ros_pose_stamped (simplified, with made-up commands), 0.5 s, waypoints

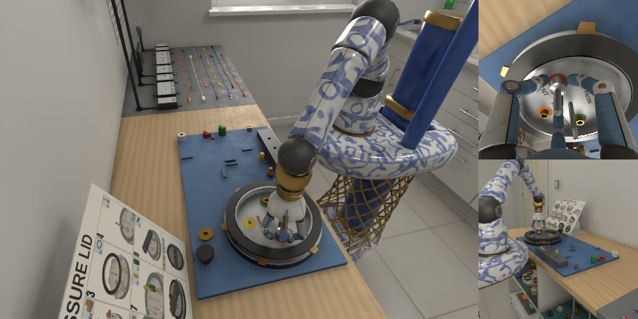R 456 338 56, 0 1 -100, 55 -83 -1, 34, tips 0 -25 147, 22 12 147, -21 13 147. Base. Camera 675 701 639, -20 -74 -64, -97 25 3
pose: {position: {x: 0.4558, y: 0.3382, z: 0.0559}, orientation: {x: -0.957, y: -0.290, z: 0.000, w: 0.005}}
gripper: {position: 0.0338}
thumb: {thumb_x: 0.0000, thumb_y: -0.0251, thumb_z: 0.1467}
index: {index_x: 0.0216, index_y: 0.0124, index_z: 0.1466}
middle: {middle_x: -0.0213, middle_y: 0.0126, middle_z: 0.1466}
base: {forward: 0.0000, left: 0.0000, turn_left: 0.000}

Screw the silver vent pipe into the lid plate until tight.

pose: {position: {x: 0.4562, y: 0.3386, z: 0.0553}, orientation: {x: -0.957, y: -0.289, z: 0.000, w: 0.005}}
gripper: {position: 0.0080}
thumb: {thumb_x: 0.0000, thumb_y: -0.0170, thumb_z: 0.1467}
index: {index_x: 0.0140, index_y: 0.0074, index_z: 0.1467}
middle: {middle_x: -0.0154, middle_y: 0.0083, middle_z: 0.1466}
base: {forward: 0.0000, left: -0.0004, turn_left: 0.000}
